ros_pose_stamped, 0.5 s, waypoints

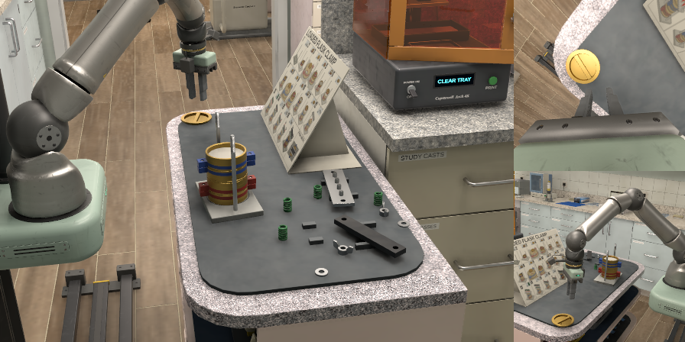R 381 492 103, 3 3 -100, 78 -63 0, 25. Base. Camera 283 -1300 741, 13 89 -44, 99 -15 -3
pose: {position: {x: 0.3813, y: 0.4920, z: 0.1034}, orientation: {x: -0.902, y: -0.430, z: -0.018, w: 0.007}}
gripper: {position: 0.0255}
base: {forward: 0.0000, left: 0.0000, turn_left: 0.000}

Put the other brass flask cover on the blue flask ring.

pose: {position: {x: 0.3775, y: 0.5475, z: 0.0792}, orientation: {x: -0.830, y: -0.558, z: -0.023, w: 0.013}}
base: {forward: 0.0000, left: -0.0001, turn_left: 0.000}
